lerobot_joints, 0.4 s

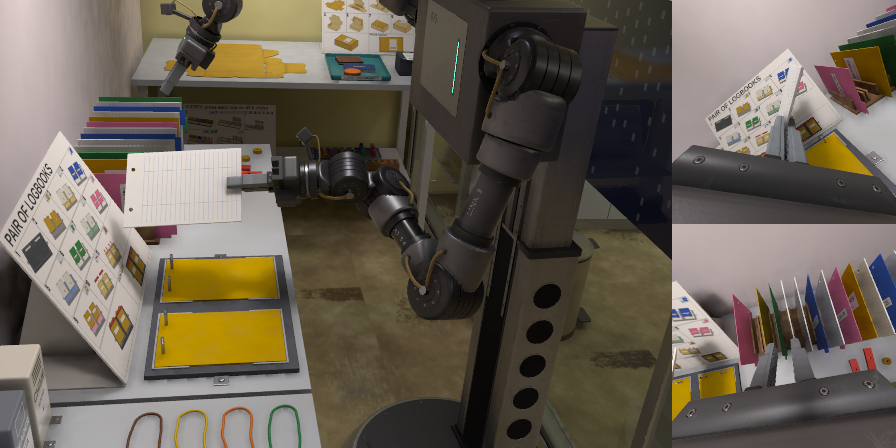R joints 121 31 -125 108 -58 -14 -12, 634 -259 1146, 56 -5 -82, -9 -100 0, 20. L joints 16 9 -67 122 68 -35 -69, 523 51 1056, 98 -16 -9, -18 -62 -76, 2. Torso joints 826. Base. Camera 613 1293 1616, -20 -87 -46, -98 20 5
{"right_j1.pos": 121.4, "right_j2.pos": 30.7, "right_j3.pos": -125.3, "right_j4.pos": 107.7, "right_j5.pos": -58.0, "right_j6.pos": -13.8, "right_j7.pos": -11.6, "right_grip.pos": 18, "left_j1.pos": 16.3, "left_j2.pos": 9.0, "left_j3.pos": -66.7, "left_j4.pos": 122.1, "left_j5.pos": 68.3, "left_j6.pos": -35.5, "left_j7.pos": -69.1, "left_grip.pos": 2, "t1.pos": 826.3, "forward.pos": 0.0, "left.pos": 0.0, "turn_left.pos": 0.0}

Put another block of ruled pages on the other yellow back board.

{"right_j1.pos": 108.8, "right_j2.pos": 34.4, "right_j3.pos": -123.2, "right_j4.pos": 105.2, "right_j5.pos": -54.2, "right_j6.pos": -23.6, "right_j7.pos": -18.6, "right_grip.pos": 18, "left_j1.pos": 11.6, "left_j2.pos": 21.6, "left_j3.pos": -67.6, "left_j4.pos": 125.4, "left_j5.pos": 67.2, "left_j6.pos": -31.1, "left_j7.pos": -75.4, "left_grip.pos": 0, "t1.pos": 827.0, "forward.pos": 0.0, "left.pos": 0.0, "turn_left.pos": 0.0}
